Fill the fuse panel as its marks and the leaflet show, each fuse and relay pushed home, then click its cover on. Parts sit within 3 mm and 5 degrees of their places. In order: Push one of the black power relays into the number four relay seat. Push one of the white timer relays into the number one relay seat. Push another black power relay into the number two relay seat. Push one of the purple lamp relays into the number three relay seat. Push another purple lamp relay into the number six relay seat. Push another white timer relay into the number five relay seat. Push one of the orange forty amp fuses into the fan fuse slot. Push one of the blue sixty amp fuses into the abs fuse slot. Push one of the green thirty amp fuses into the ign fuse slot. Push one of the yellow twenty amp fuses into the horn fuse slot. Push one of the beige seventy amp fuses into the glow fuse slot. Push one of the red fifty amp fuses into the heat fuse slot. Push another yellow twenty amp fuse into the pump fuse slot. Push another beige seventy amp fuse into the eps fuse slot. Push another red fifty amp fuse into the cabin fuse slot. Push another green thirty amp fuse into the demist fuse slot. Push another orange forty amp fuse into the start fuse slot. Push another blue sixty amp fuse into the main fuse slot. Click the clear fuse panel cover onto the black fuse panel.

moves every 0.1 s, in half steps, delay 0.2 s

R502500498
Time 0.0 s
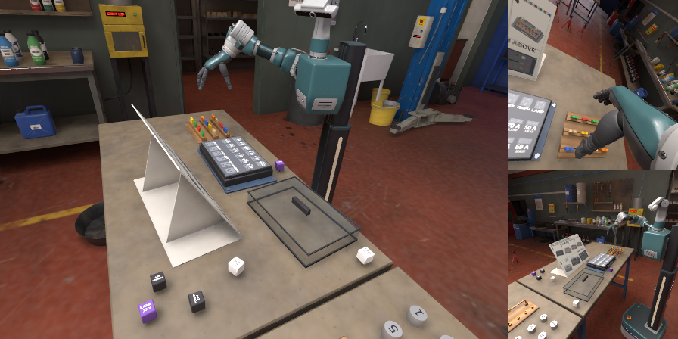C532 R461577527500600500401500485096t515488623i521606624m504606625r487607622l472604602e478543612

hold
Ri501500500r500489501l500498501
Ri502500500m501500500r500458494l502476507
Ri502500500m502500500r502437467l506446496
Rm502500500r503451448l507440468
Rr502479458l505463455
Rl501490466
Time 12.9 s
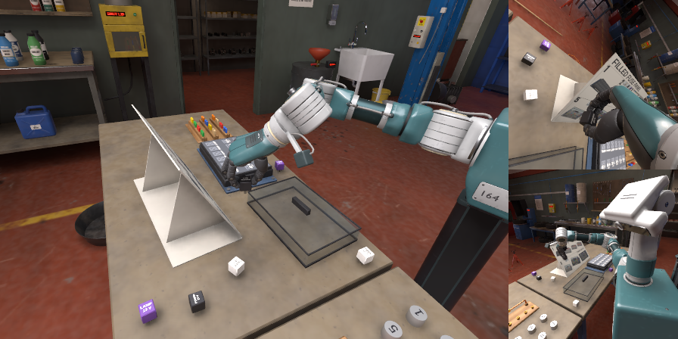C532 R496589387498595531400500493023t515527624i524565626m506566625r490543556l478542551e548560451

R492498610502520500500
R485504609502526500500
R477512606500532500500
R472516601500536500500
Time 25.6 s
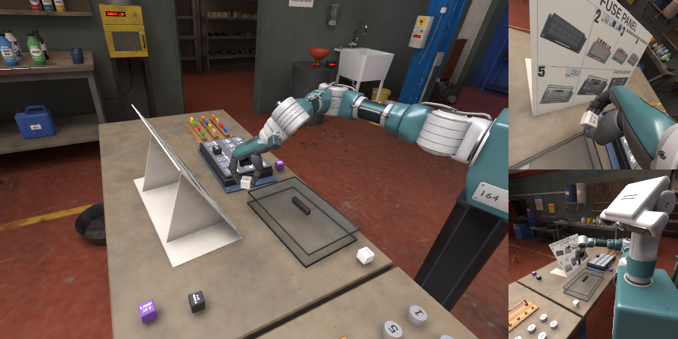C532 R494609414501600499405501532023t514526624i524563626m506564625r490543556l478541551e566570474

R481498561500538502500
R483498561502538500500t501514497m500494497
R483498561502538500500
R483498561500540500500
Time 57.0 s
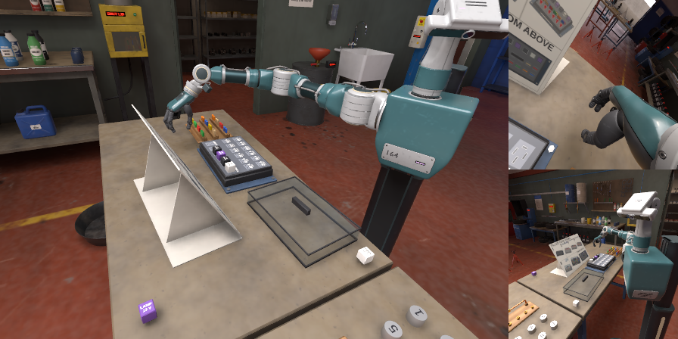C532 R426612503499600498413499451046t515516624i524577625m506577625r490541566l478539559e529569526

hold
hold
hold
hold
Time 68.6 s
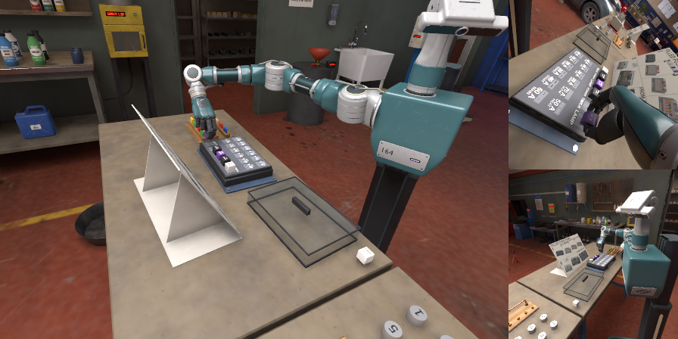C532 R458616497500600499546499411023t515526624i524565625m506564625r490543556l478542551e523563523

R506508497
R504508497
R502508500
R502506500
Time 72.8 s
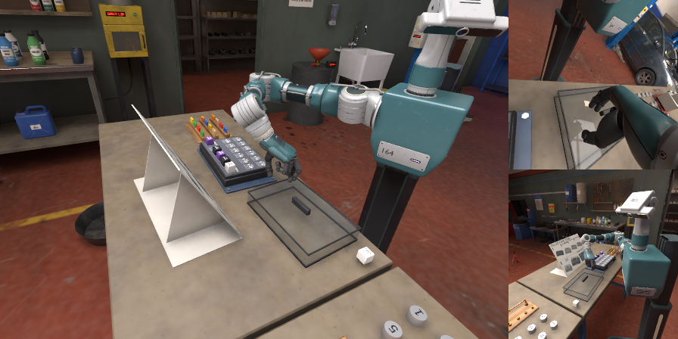C532 R525613420500600500598500482046t515516624i524577625m506577625r490540566l479539560e505571500

R577500418498472500500e463520384
R577500418498472500500
R577500418500472500500
R575502418500472498500
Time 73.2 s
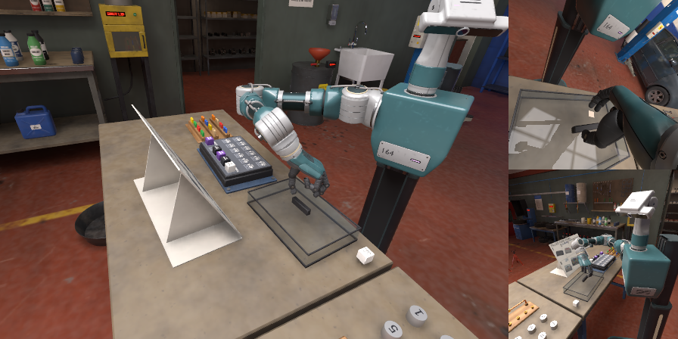C532 R541614401500600500600500503046t515516624i524577625m506577625r490540566l479539560e496576473

R575502416498472500500e507510366
R577502418498472500500e519506366
R577502418500472500500e529504368
R573506421500472500500e539506377
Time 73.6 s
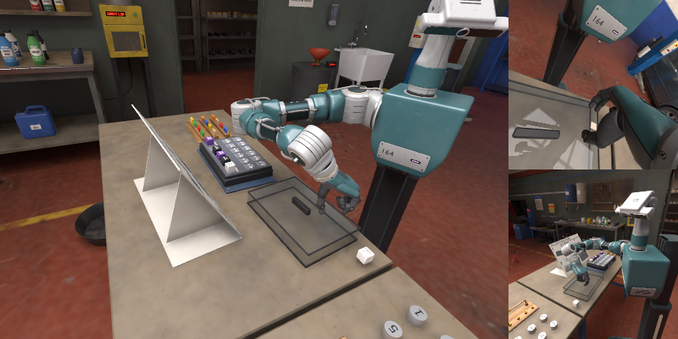C532 R558614383500600500597500524046t515516624i524577625m506577625r490540566l479539560e498578443

R565518430498476500500e542512399
R553532446498480500500e539518424
R530540469498488500500e525520460
R513536490
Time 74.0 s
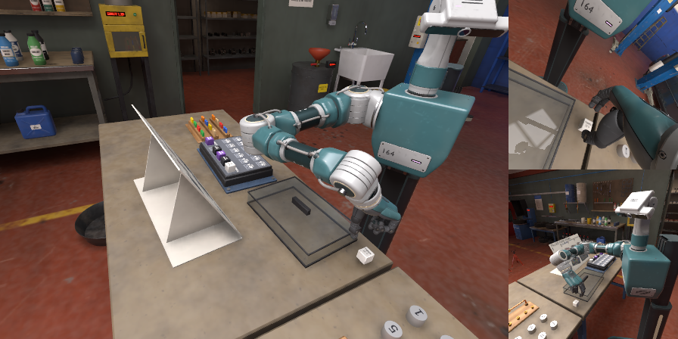C532 R571618367500600501591500542046t515516624i524577625m506577625r490540566l479539560e506581420

R502522500
hold
hold
hold
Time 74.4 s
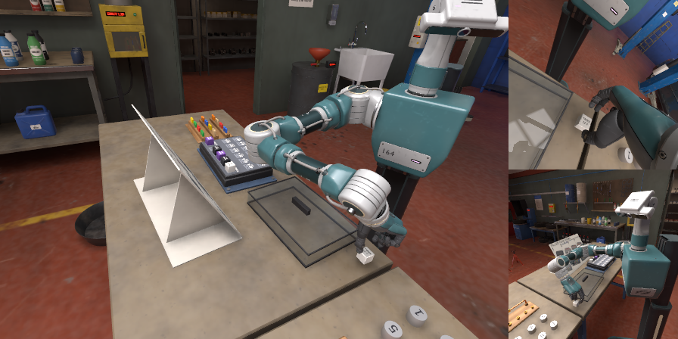C532 R572623366500600500590500543046t515516624i524577625m506577625r490540566l479539560e508583418

R504514497t500505500i500495500m500495500
R504530497
R502536498t500505500i500495500m500495500
R502530500t500504500i500495500m500495500
R502516500t500504500i500495500m500495500
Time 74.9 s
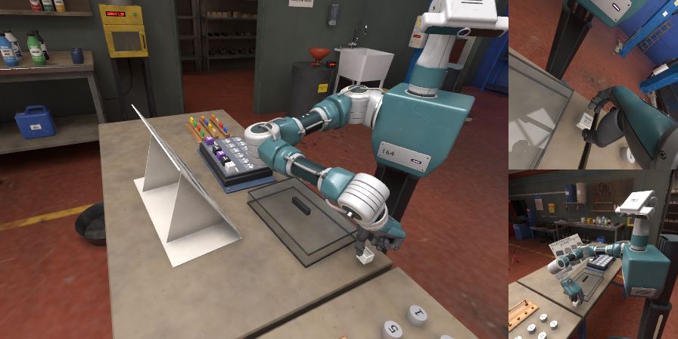C532 R572628366500600500590500543037t515520624i524572625m506573625r490540566l479539560e508586418

Rt500504500i500495500m500495500
R504500501t500504500i500495500m500495500
Rt500504500i500495500m500495500
Rt501500500i499499500m500497500
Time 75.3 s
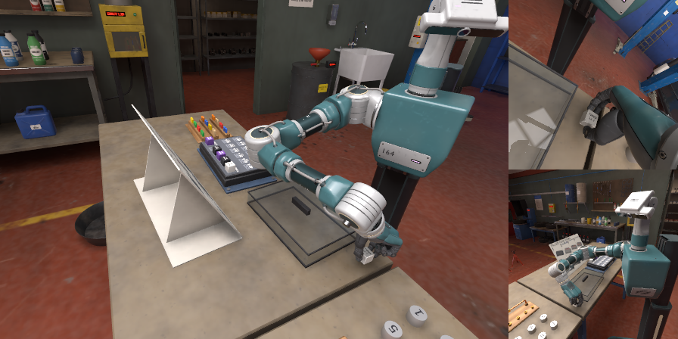C532 R572631365500600500590500543027t515525624i524567625m506567625r490540566l479539560e508587419

Rt501506499i499498499m500498499l500500499
Rt501512497i499495498m500496498r500500497l500500497
R502498500t501516496i499493498m500494497
R502488500r500500497l501500497
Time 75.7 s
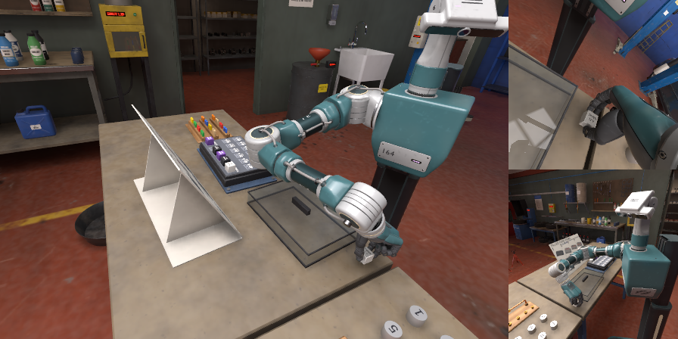C532 R572631366500600500590500543025t515525625i524565625m506565626r490540566l479539559e508587419

R502474500t501515496i499492498m499493497r500500497l501501498
R502460500l501501498
R502446500r500500497l500500498e495470497
R504434501e495462495
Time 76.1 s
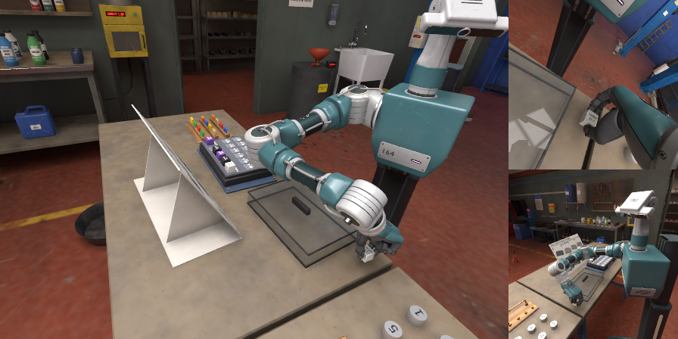C532 R572627365500600500590500543023t515526624i524565625m506564625r490540561l479540555e508585418

R502432502r500501497l500500498e497466494
R502440500e499472494
R502454500e499478496
R504474499r499501499l500501498e500488498
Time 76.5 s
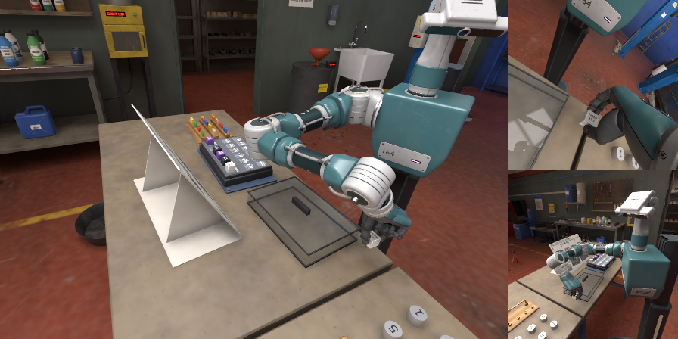C532 R572613366500600500590500543023t515526624i524565625m506564625r490540558l479540553e508577417

Re500492498
hold
Rt500515496r500501499l500501499
hold
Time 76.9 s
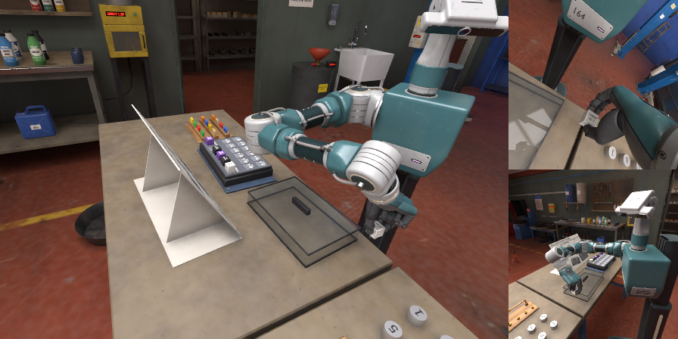C532 R572609365500600500590500543023t515526624i524565625m506564625r490541557l478541551e508575416

B495496494
B488487485
B478477473
B470469464
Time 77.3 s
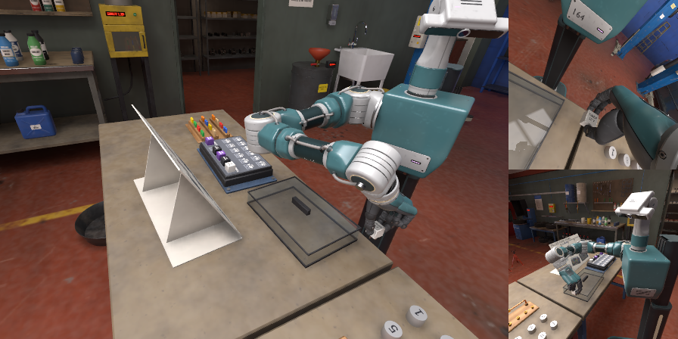C532 R571609368500600500591500542023t514526624i524564625m506565625r490542556l478542551e507575422

B463463455
B458459450
B455456446
R502500500 B455456445
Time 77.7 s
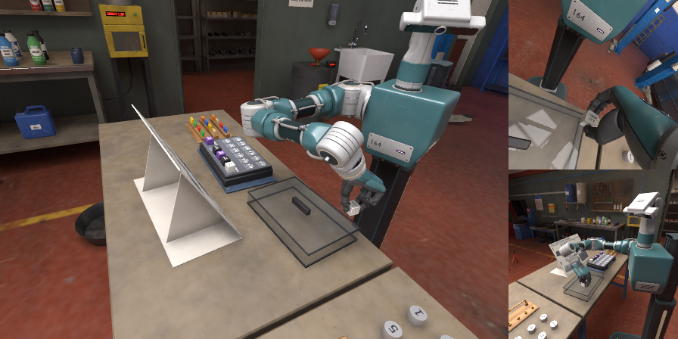C532 R561609393500600500595500532023t514526624i524564625m506565625r490542556l478542550e503575458

B456457446
B458459450
B463463456
B469469463
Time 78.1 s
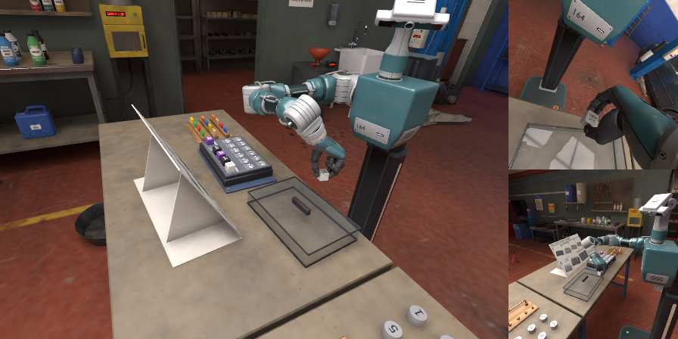C532 R552609436500600500599500514023t514526624i524564625m506565625r490542556l478542550e505575504

B477477471
B486486482
B495495493
hold
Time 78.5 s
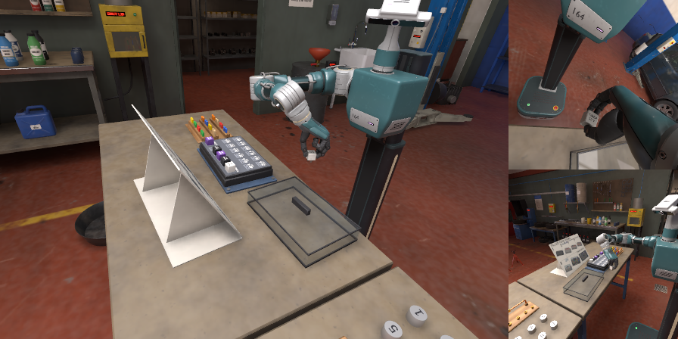C532 R550608457500600500600500505023t514526624i524564625m506565625r490542556l478542550e510575529

hold
hold
hold
hold
